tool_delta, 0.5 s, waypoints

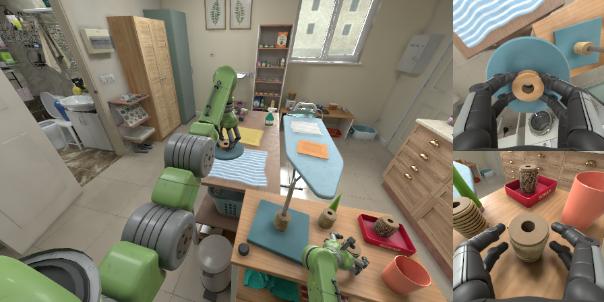R 478 693 330, 79 50 37, 42 0 -91, 75, tips 19 -46 146, 18 46 146, -18 46 146, -18 -45 146. L -3 370 601, 1 100 0, 75 0 -66, 33, tips 18 24 146, 18 -26 146, -18 -25 146, -18 24 146. Camera 748, 0 56 83, 100 0 0

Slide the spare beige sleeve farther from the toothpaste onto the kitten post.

R495500503500500500499t500500500i500500500m500500500r500500500 L499500499500500500485t499468484i501545475m502543477r502458478
